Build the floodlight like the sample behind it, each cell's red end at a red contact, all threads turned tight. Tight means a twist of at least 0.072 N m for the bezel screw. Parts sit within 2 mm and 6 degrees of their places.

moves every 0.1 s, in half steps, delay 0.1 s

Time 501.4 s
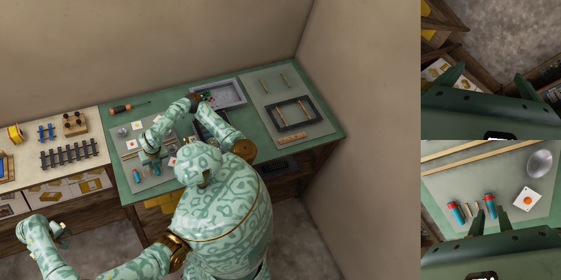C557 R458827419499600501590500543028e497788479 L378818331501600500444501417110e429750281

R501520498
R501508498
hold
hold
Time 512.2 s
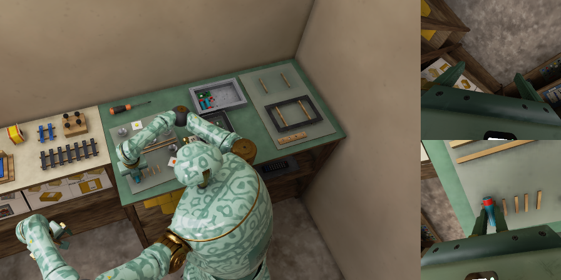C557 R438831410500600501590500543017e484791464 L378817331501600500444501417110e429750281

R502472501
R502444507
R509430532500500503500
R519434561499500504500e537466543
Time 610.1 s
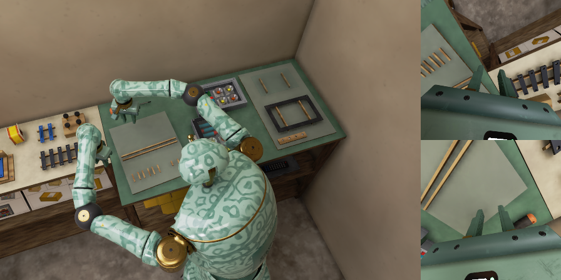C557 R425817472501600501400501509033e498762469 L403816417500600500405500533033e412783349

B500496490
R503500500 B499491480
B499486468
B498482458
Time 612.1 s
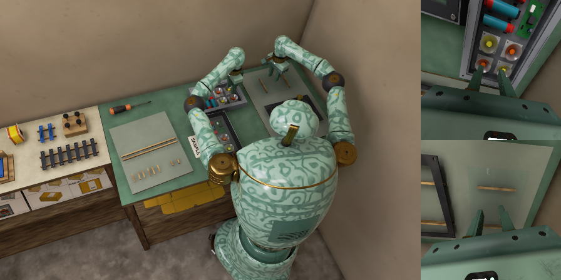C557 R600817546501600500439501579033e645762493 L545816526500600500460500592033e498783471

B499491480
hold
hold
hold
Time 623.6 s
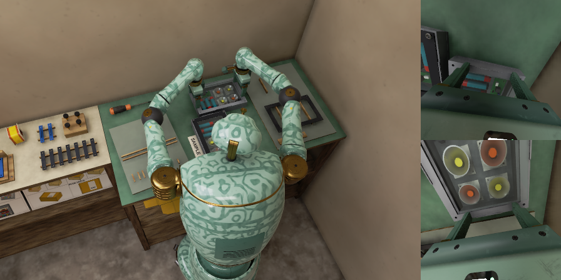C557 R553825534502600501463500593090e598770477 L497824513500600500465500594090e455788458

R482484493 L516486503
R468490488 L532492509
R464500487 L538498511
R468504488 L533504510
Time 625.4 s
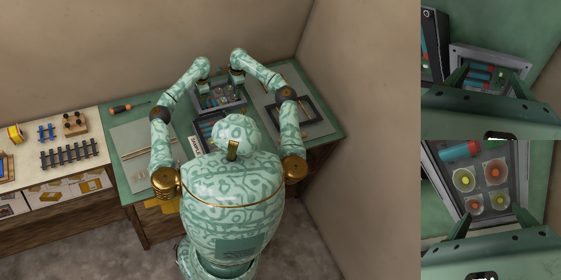C557 R546824531501600501464500593090e594769477 L505824516500600500465500594090e463787459

R501510498
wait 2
R501508498 L500508500
L500506500
R503506497
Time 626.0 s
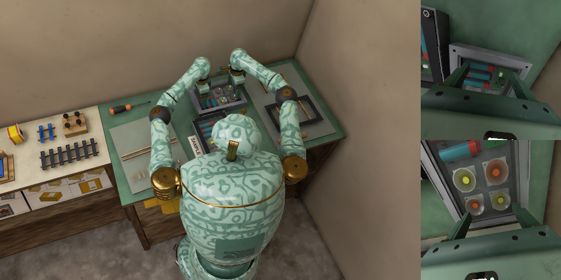C557 R546824531501600501464500593090e594770477 L505824516500600500465500594090e463787460

L501506498
R501506496 L500506497
hold
R504506495 L503506497
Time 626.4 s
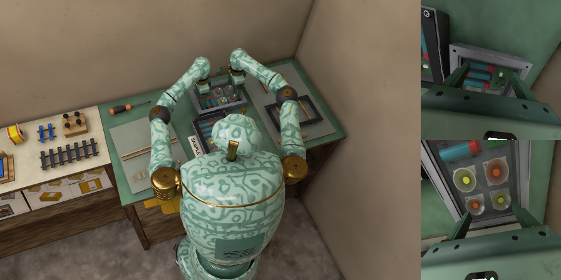C557 R546824531501600501464500593090e595769477 L505824515500600501465500594090e462787459

R505506497 L504506498
R504506501 L503506503
R502506504 L500506506
R497506503 L496506505
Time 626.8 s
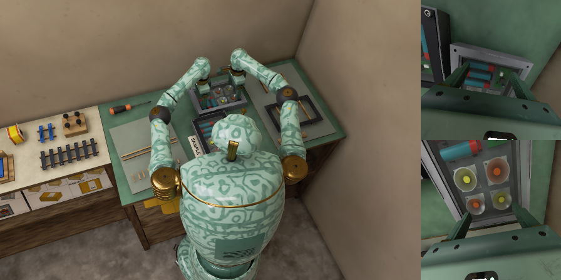C557 R546824531501600501464500593090e595769477 L505824515500600500465500594090e463787459

L493506502500498500500
R496510499 L494508500
R497512500 L494512500
hold
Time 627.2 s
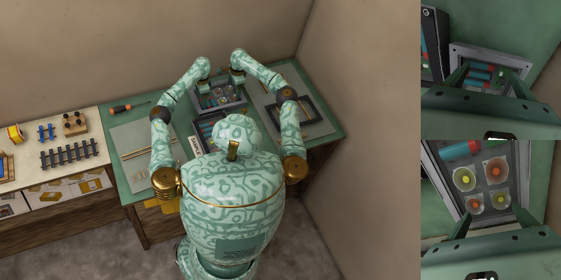C557 R546824531501600501464499593090e595769477 L505824516500600501465499594090e463787460

R498512499
R497512497
hold
hold
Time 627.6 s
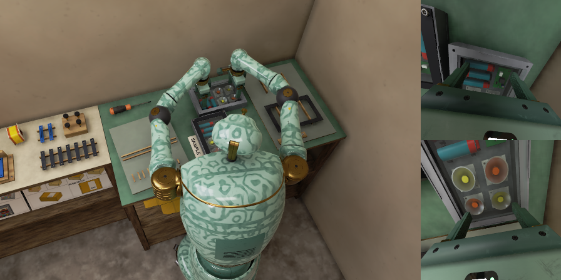C557 R546825531501600502464498593090e595770477 L505824516500600502465499594090e462788459

R496508499
hold
R497506495 L496508499
R497506492 L497508495
R495506490 L495508493
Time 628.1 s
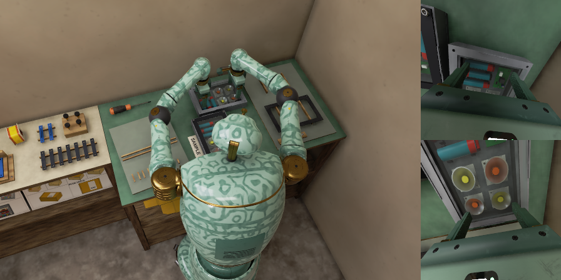C557 R546824531501600502464499593090e595769477 L505824516500600502465499594090e462788459

L494508492
R497506492 L497508495
R500506494 L500508497
R498508499 L500506500
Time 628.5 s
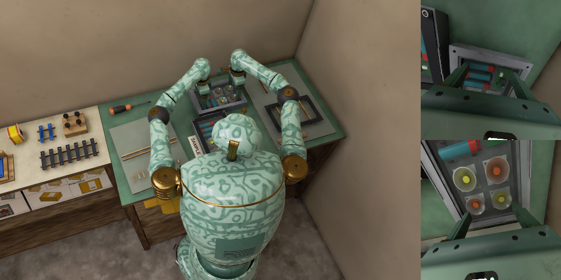C557 R546824530501600502465499594090e596769477 L505824515500600502466498594091e461788459

R497506500 L499506502
R494506500 L494508500
R493508499 L493508499
R491510498 L493510499
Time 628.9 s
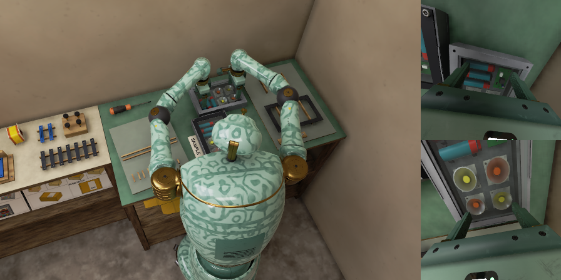C557 R546824530501600501464499593089e596769477 L505824515500600502465499594090e462788459

R493512499
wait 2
R494510498
R494508498
R494506495 L494508495
R494506492 L494508492
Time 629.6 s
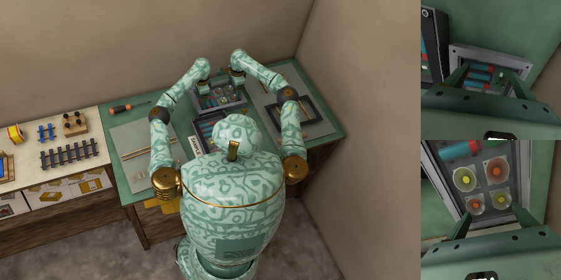C557 R546824531501600502465499594090e595769477 L505824515500600502465498594090e462788459

R494506489 L492510491
R492506488 L494508489
R495508490 L497508492
R500506494 L500508497
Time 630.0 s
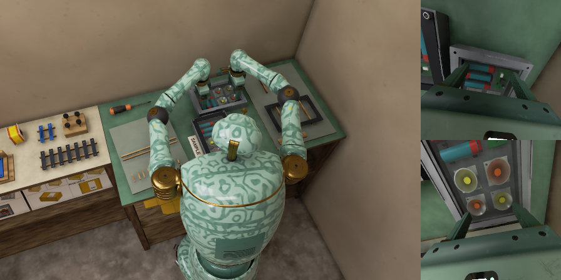C557 R546824530501600502465498594091e596769477 L504824515500600502466498594091e460788459

R500506497 L500508500
R497506500 L499508502
R494506500 L494508500
R491508498 L493508499
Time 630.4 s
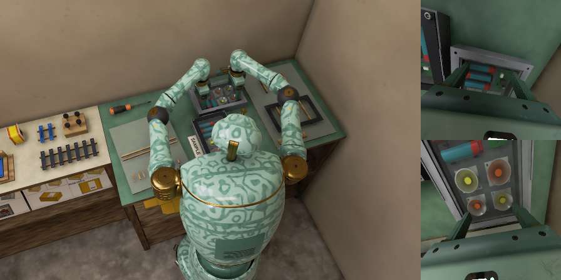C557 R546824530501600502464499593090e596769477 L504824515500600502465498594090e461788459

L493510499
R494512498 L493512499
hold
hold
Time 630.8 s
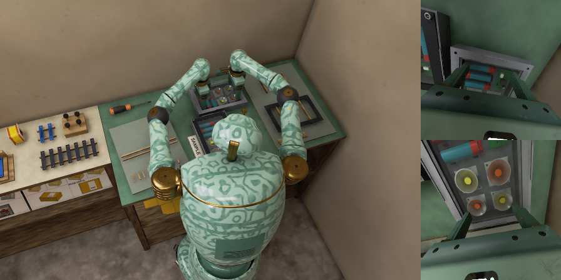C557 R546825530501600502465499594090e596769477 L504824514500600502465498594090e461788459

R494510498 L494510500
R494508498 L494508500
R494506495 L494508498
R494506492 L494508495
R492508491 L494508492
R494508489 L492508491
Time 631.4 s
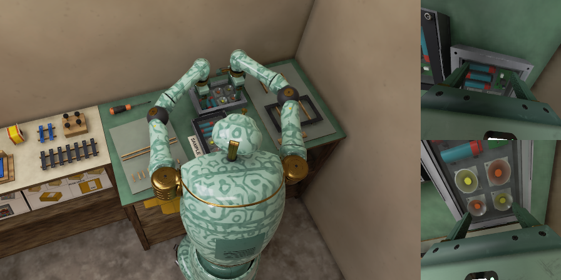C557 R546824530501600502465499594090e596769477 L504824514500600502466498594091e460788459

R497508492 L495508493
R500506494 L500508497
R500506497 L500508500
R497506500 L497508500e509510502
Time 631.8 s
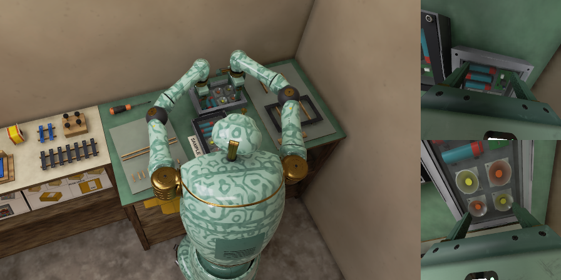C557 R546825529501600502465498594091e597769477 L504824514500600502466498594091e459788459

R493508499e486500501 L494508500
R491508498 L492508501
R493510496 L493510499
hold
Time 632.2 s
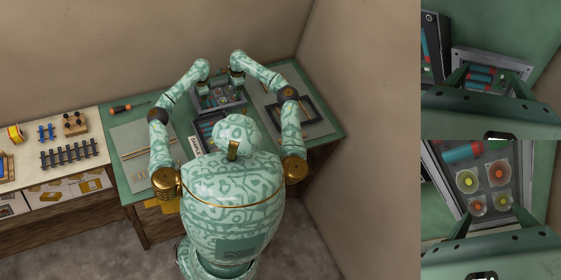C557 R546824529501600502465499594090e596768476 L504824514500600502465498594090e460789459

R494512498
L494512500
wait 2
R494510498 L493508499
R493508496
R494508492 L493506496
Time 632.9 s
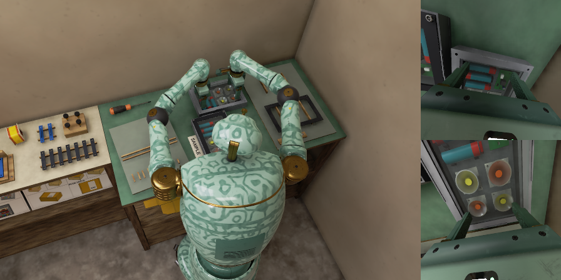C557 R545825529501600502465498594090e596768476 L504824514500600502465498594090e460789459

R494508489 L494506492
R494508489 L494508492
R492508488 L494508492
R496508489 L497506492
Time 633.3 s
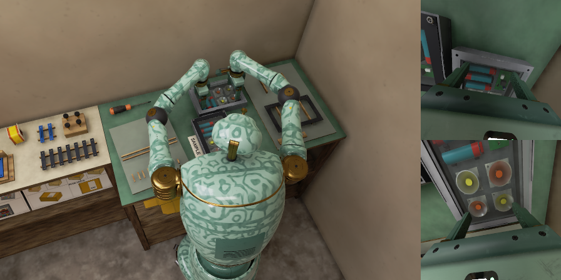C557 R545825529501600502465498594091e597768476 L504824513500600502466498594091e459789459

R499508492 L500506494
R498508496 L498506499
R496508499 L497506503
R493508499 L493506502
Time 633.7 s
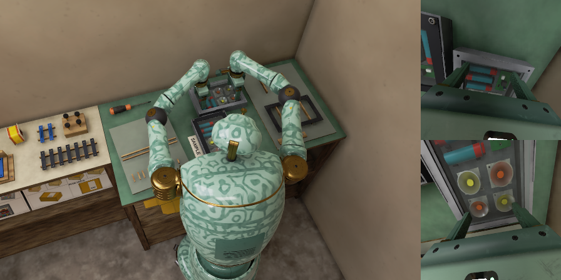C557 R545825528501600502465498594090e597768476 L504824513500600502465498594090e459789459

R491508498 L492508501
R493510496
R493512496 L493510499
hold
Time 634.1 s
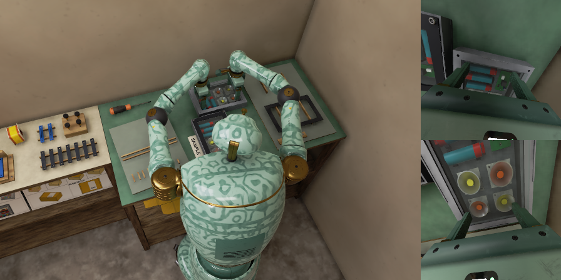C557 R545825529501600502465498594090e596768476 L504824513500600501465499594090e459789459

hold
R494514498 L494512500
hold
R494514495 L494512498
R495514490 L495512496
R496514489 L495512493
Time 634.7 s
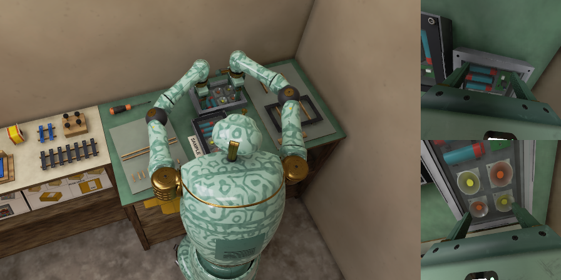C557 R545825529501600503465498594090e596768476 L504824513500600502466498594091e459789459

R496514486 L498512490
R497514485 L498512487
R497514485 L498512487
R498514487 L498512490
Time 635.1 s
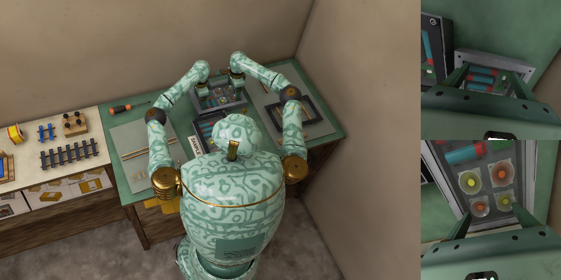C557 R546825528500600503465497594091e598767476 L504824512500600503466497594091e458789459

R496514489
R495516490 L497514495
hold
L495516496
R495518493
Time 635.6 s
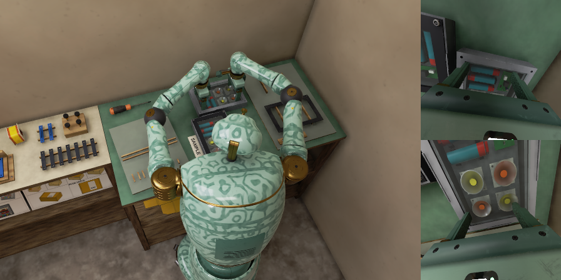C557 R546825527500600503465497594091e599767476 L504824511500600503466497594091e457789458

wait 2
R497514492 L497514497
R498512493 L498510496
R498510490 L500510494
hold
R499512489 L499510492
